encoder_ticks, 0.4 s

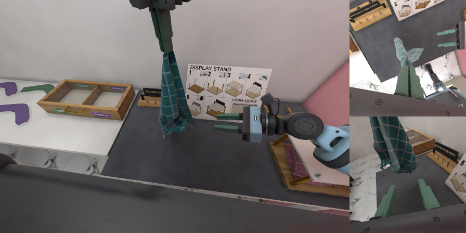R joints 71 62 -65 121 112 -32 -44, 432 -108 1039, 21 90 -37, 97 -23 0, 42. L joints 136 24 -80 92 113 -101 37, 437 71 1279, 11 -11 -99, -59 -81 2, 2. Torso joints 474. Base. Head 8 50. Camera 143 11 1389, 64 9 -77, 14 -99 0
2852,2752,1311,3429,3325,1689,1547,42,3593,2325,1139,3091,3337,893,2474,2,474,0,0,2048,2139,2616

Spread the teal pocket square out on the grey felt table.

2827,2749,1328,3447,3371,1751,1511,42,3616,2310,1114,3081,3340,883,2632,0,473,0,0,2048,2138,2615
